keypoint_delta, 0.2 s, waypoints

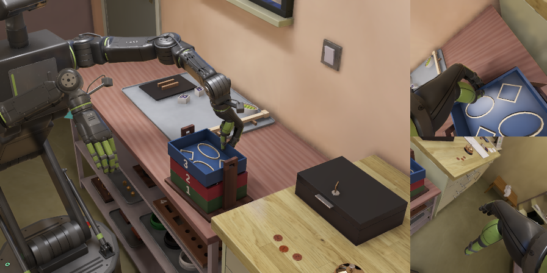R -276 834 1210, 0 100 0, 65 0 -76, 96, tips 15 -12 123, 21 106 124, 4 106 125, -13 107 122, -28 104 102. L 71 953 1445, -28 94 -21, -75 -35 -56, 1, tips 15 -39 124, 24 -55 126, 6 -56 125, -10 -42 56, -22 -41 51. Base. Camera 1108, 0 54 84, 100 0 0

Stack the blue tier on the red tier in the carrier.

R500500500499500500499500500 L505501504504501502497498497t502483493i498509496m500506497r500500500l500500500 B500500500
